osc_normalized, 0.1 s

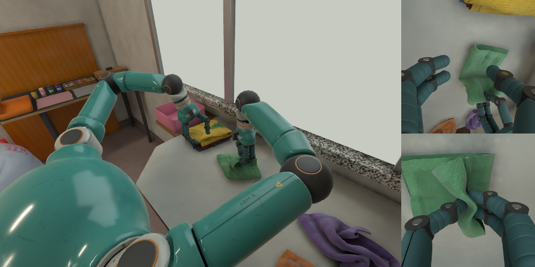R 562 -38 85, 0 2 -100, -40 -92 -2, 1, tips 0 -10 144, 12 8 145, -12 9 145. L 504 136 133, 25 -26 -93, 95 -11 28, 47, tips 0 33 145, 12 -32 147, -12 -31 146. Base. Camera 106 -402 598, 49 67 -56, 77 -63 -8

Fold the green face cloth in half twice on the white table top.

[-0.019, -0.035, 0.007, 0.000, 0.000, 0.000, 1.00, 0.000, 0.000, 0.000, 0.000, 0.000, 0.000, 0.000, 0.000, 0.000, 0.000, 0.000, 0.000, 0.000, 0.000, 0.000, 0.25, 0.000, 0.000, 0.000, 0.000, 0.000, 0.000, 0.000, 0.000, 0.000, 0.000, 0.000, 0.000]
